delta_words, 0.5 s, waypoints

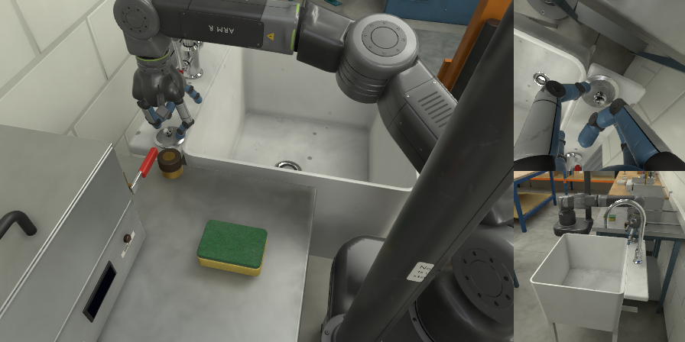R -173 526 585, 0 100 0, -86 0 51, 42, tips 0 -29 147, -21 0 95, 0 29 146, -104 0 137. Camera 1414, 2 75 67, 100 -2 0

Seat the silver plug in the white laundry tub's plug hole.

R right 0 close 27t500516501i500500501m500487501r500500500
